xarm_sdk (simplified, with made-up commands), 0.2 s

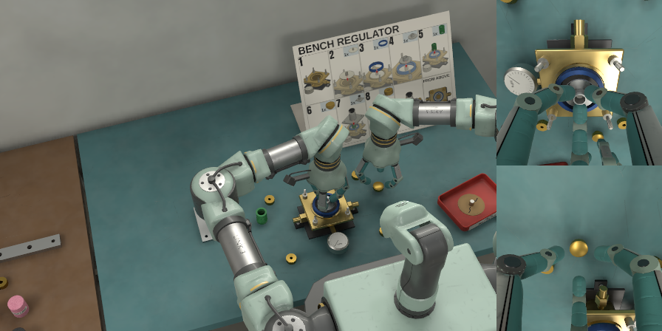R 522 -154 55, 0 0 -100, -87 50 0, 41, tips 0 -28 147, 25 14 147, -25 14 147. L 480 -1 78, 0 0 -100, 87 49 0, 14, tips 0 16 146, 13 -7 146, -14 -7 146. Base. Camera -473 340 1523, 61 -10 -79, -26 -96 -7
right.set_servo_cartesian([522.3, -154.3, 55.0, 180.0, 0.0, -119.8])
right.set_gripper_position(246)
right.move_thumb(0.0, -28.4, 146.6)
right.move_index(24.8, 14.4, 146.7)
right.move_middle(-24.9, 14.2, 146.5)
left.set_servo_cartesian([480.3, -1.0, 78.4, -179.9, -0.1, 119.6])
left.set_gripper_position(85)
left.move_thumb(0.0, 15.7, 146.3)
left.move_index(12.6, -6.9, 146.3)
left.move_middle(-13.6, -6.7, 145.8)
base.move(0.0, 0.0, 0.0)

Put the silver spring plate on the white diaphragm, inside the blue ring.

right.set_servo_cartesian([522.3, -154.3, 54.9, 180.0, -0.1, -119.8])
right.set_gripper_position(247)
right.move_thumb(0.0, -27.8, 145.8)
right.move_index(24.5, 14.9, 146.9)
right.move_middle(-24.6, 14.7, 146.7)
left.set_servo_cartesian([480.1, -0.1, 77.1, -179.9, 0.0, 119.6])
left.set_gripper_position(0)
left.move_thumb(0.0, 12.2, 145.1)
left.move_index(8.8, -4.8, 144.2)
left.move_middle(-9.3, -3.4, 143.2)
base.move(-0.1, 0.0, 0.0)
